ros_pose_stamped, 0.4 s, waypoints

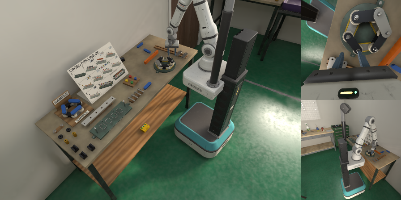R 399 38 87, 1 1 -100, 80 60 1, 44. Base. Camera -546 1135 1136, 51 -43 -75, -71 -70 -8
pose: {position: {x: 0.3994, y: 0.0383, z: 0.0872}, orientation: {x: 0.450, y: 0.893, z: 0.005, w: 0.000}}
gripper: {position: 0.0442}
base: {forward: 0.0000, left: 0.0000, turn_left: 0.000}

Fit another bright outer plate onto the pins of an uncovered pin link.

pose: {position: {x: 0.3621, y: -0.0859, z: 0.0670}, orientation: {x: 0.648, y: 0.762, z: 0.004, w: 0.000}}
base: {forward: -0.0001, left: 0.0000, turn_left: 0.000}
